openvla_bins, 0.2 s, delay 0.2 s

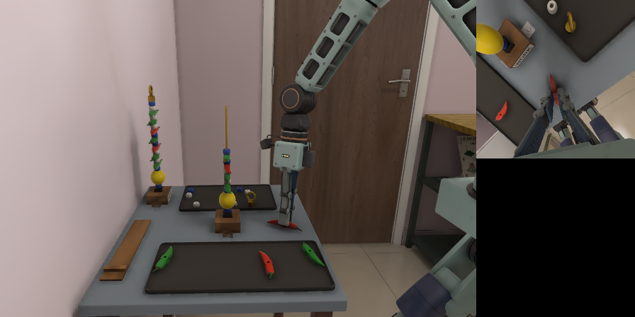R 117 139 810, -8 99 15, 47 -9 88, 12. Camera 1170, 0 -95 -30

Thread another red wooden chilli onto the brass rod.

129 128 130 106 124 140 13
